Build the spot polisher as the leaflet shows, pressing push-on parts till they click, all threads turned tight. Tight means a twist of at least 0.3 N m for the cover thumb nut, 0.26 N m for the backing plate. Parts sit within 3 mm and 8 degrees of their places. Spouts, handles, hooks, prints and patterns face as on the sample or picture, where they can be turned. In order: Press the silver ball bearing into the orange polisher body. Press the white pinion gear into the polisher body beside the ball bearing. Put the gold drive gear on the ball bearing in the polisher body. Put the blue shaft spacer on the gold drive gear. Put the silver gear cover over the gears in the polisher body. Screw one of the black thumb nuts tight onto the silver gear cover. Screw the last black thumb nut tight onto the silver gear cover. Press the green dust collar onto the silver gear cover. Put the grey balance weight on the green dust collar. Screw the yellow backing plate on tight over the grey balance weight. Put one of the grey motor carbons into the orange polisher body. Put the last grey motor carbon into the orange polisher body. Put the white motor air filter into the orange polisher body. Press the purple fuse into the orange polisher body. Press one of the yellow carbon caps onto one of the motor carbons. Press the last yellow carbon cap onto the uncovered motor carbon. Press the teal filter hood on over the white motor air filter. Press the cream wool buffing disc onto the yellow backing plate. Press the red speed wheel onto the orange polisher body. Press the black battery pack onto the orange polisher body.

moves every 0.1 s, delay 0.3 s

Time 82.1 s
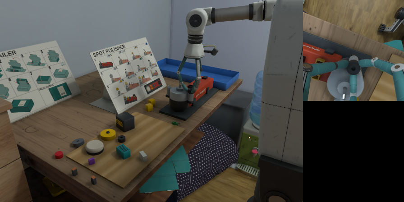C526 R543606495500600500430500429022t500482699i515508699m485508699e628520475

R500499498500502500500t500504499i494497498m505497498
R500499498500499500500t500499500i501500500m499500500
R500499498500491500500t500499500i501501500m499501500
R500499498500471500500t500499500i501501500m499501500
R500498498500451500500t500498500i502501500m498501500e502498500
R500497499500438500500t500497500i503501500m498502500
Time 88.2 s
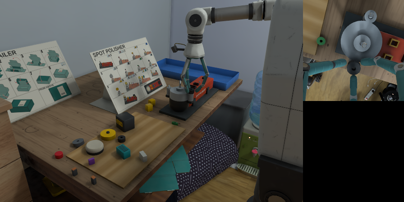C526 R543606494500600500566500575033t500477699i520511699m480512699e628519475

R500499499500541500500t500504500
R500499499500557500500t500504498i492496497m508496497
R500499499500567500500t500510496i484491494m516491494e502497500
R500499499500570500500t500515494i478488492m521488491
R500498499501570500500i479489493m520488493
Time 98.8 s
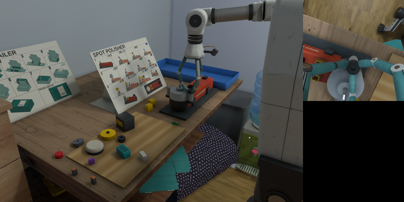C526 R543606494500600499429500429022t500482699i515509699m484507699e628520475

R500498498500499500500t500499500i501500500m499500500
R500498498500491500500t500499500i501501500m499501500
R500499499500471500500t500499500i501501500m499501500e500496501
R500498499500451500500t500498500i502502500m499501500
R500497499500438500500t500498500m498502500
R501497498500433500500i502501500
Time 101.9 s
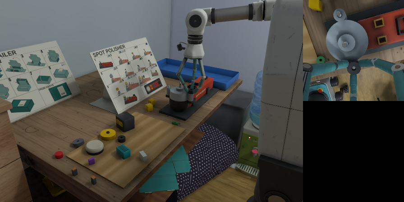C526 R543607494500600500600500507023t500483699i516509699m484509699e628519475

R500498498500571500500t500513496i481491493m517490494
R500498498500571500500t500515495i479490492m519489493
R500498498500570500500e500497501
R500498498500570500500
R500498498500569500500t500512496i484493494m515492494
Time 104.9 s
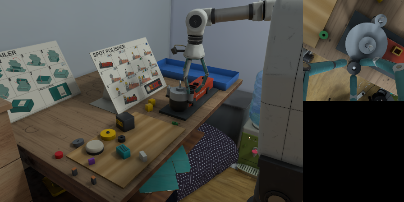C526 R543607494500600500553500585029t500479699i518510700m481511699e628519475

R500499498500557500500t500505498i490495496m508495497
R500499499500567500500t500510497i482492494m513490495
R500499499500569500500t500511496i482492493m514489494
R500498498501570500500t500510497i482492494
R500498498501570500500
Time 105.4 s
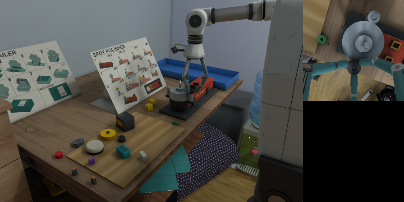C526 R543607494500600500582500557024t500483699i517509700m485510699e628519475

R500498498500571500500
R500498498500571500500t500511497i482492494e502499500
R501498498500571500500
R500498498500570500500t500513496i480491493m516489494
R500499498500570500500t500515495i478490492m518488493
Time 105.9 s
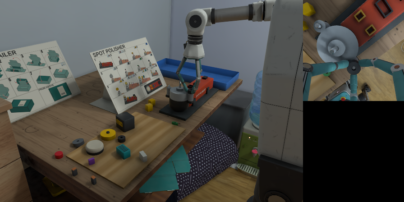C526 R542607495500600500594500465023t500483699i516509700m485509699e628520475

R500498498500570500500i477490491m519488492
R500498498500571500500
R500498498500570500500e500496501
R500498498500564500500
R500498498500554500500
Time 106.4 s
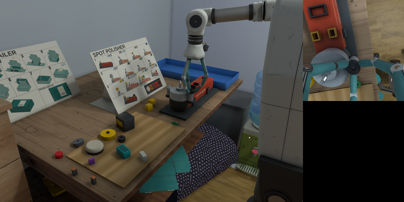C526 R543607495500600500514500401022t500483699i515508699m485509699e629520475

R500498498500535500500t500510496i483494494m513491495
Rt500512496i481494494m515489494
Rt500514495i479493492m517488493
Rt500516495i476492491m518486492
hold
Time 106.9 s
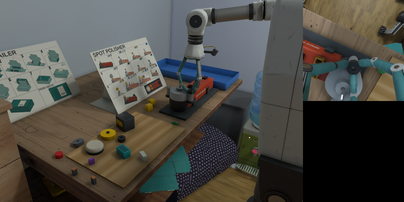C526 R543607495500600500432500426022t500482699i516508699m485509699e628519475

Rt500512496i482494494m514490494
R500498498500502500500t500504499i494498498m505497498
Rt500499500i501500500m500501500
R500498498500499500500t500499500i501501500m499501500
R500498498500491500500t500498500i501501500m498501500
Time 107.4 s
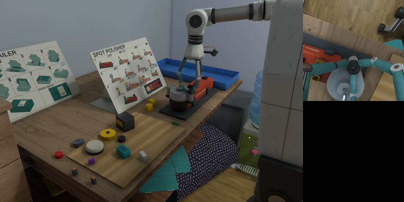C526 R543607495500600500429500429023t500482699i516508699m485509699e628519475

R500498498500471500500t500498500i501502500m498501500
R500498498500451500500t500498500i502502500m498501500
R500498498500438500500
R500497499500433500500
R500497499501431500500i501501500m498500500
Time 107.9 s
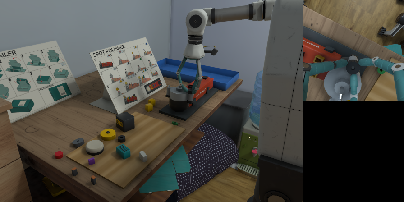C526 R542607494500600500444500417029t500479699i518509700m482511699e628519475

R500496499501431500500t500499500
R501497498500431500500i501501500
R501497499500431500500
R501498499500431500500
R500499499500431500500e500497501
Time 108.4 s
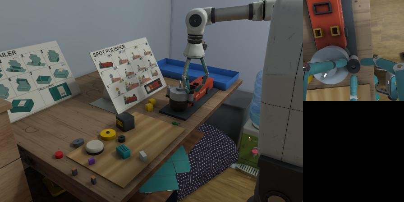C526 R542606494500600500542500409033t500477699i520511700m480511699e628520475

R500500498500431500500
R499500499500431500500
R500500498500431500500
R501500498500431500500
R501500498500431501500
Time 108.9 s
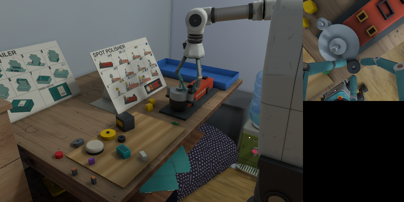C526 R543606494500600500600500491034t500477699i521511700m480511699e628519475

R500500499500434500500t500502501i497499500m502499500
R500500499500448500500t500504501i495498500m504498500
R500499499500468500500t500504500i495498500m504498500
R500499499500495500500t500506500i495497500m504498500
R500498498500519500500t500506500i500499500m500501500
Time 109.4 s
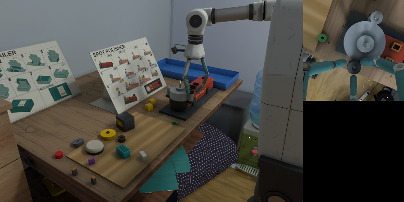C526 R543607494500600500559500581031t500478700i519511700m481511699e629520475

R500499498500542500500t500503499i495497498m504498499
R500499499500558500500t500508497i486493495m512492496e501498500
R501499499500567500500t500513495i478490492m518488493
R500498499501571500500t500511496i481495494m513489495
R500499499501572500500t500512495i477497493m512486494
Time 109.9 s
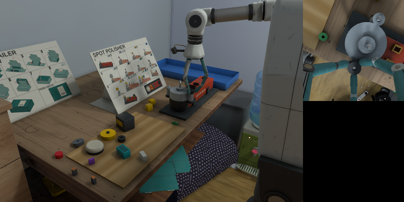C526 R542607494500600500569500572025t500483700i518509700m484511699e628520475

R500498499500572500500t500514495i474499492m512481493
R501498499500572500500t500514495i471502491m513477492
R502498499500573500500i470505491m511476492
R502498499500573500500i470508492m509473492
R502498499500572500500t501514495m507472492e502498500
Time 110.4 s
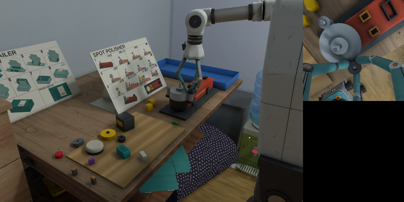C526 R542607494500600500597500474022t500484698i519500699m490514699e628520475

R501498497500565500500t501515495i474513494
R500497496500556499500
R498497495500537500500t501515495i481517496
Rt500514496i485506496m506478495
Rt500515495i486505496m508476494
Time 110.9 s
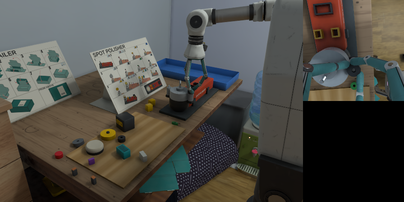C526 R543607495500600500526500403019t500485698i511492696m497519697e629520475

hold
hold
Ri488504497m508480495
Rt500509497i494507499m502483497
Rt500498500i507514503m490490501
Rt500490501i515519504m481495503
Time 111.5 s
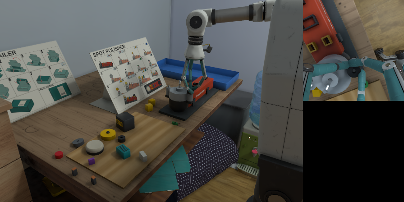C526 R543608495500600500502500400019t500486698i507489694m501520696e629520475

Rt500489502i516521505m479496504
Ri513520504m479496504
Rt500498501i503508501m483494502
Ri498502500m496496500
Rm502498499
hold
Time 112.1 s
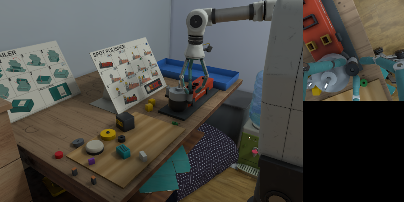C526 R542607494500600500502500400041t500474700i524513700m478515700e628520475

Rm503500500
hold
hold
hold
R500498499500501500500t500501500i499499500m501500500
R500498499500502500500
